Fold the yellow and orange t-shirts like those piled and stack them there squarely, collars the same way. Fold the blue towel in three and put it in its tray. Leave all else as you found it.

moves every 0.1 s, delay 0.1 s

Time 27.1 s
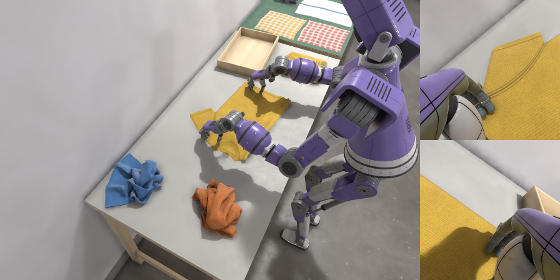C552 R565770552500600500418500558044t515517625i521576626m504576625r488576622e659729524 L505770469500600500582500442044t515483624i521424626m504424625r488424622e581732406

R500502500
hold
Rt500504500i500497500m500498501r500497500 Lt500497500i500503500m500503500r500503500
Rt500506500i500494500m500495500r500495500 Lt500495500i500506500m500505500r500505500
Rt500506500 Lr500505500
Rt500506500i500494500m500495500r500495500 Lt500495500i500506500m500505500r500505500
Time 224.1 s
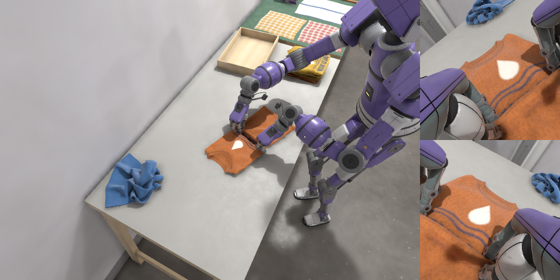C552 R538769479509599492436500423001t516535625i522552626m502551625r487548622e609717544 L561769454493599510584500553000t517463624i521448626m509448626r487453621e636729407

R500500500 L500501499e498498497
R500497500500500500500 L500498499
R499492500 L499492498
R499486500499500501500 L499487498499500501500
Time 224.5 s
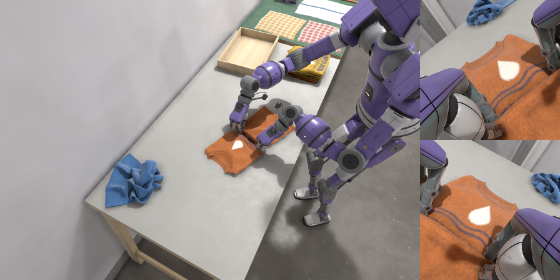C552 R538769479509599492436500423001t516535625i521552626m503551625r487548622e608717545 L561769454493599510584500554000t517462624i521448626m509447627r487453621e635728406

R498482500 L499482499m496516491
R498481499499500501500 L499481498499500501500
R497480499498500502500 L498480498498500502500
R498481499 L498481498t505457474i497530484
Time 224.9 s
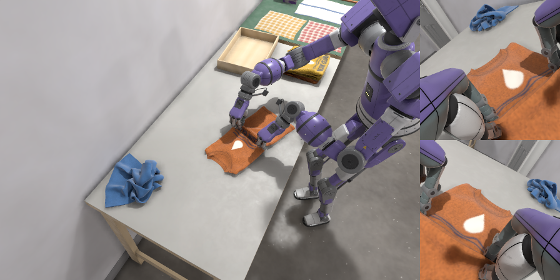C552 R538761479507599490437497423001t516535625i521552626m503551625r487548622e608715547 L560761453491599509584503553000t516462624i521448626m507447627r487453621e634727405

R497480498498500502500 L498480498498500501500
R497481497498500502500 L497481497498500502500
R496481497498500502500 L496481496498500502500i497530484e492493497
R496481496498500502500 L496481496498500502500e491493496
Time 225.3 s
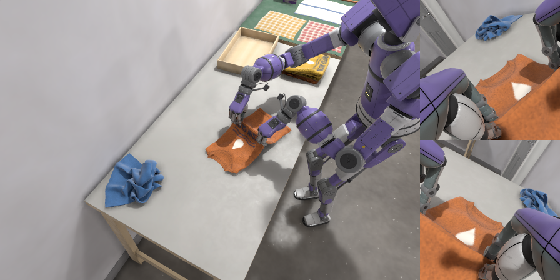C552 R536752478504599488437493423001t516536625i521552626m503551626r487548622e607713548 L559752452488599506584507553000t516462624i521448626m507447626r487453621e631725405

R496480496498500502500 L496481497498500502500e492494498
R496482497498500502500 L496482497498500502500e493495499
R496480497498500502500 L496480497498500502500e492494500
R498481497498500502500 L497481497498500502500e492494500
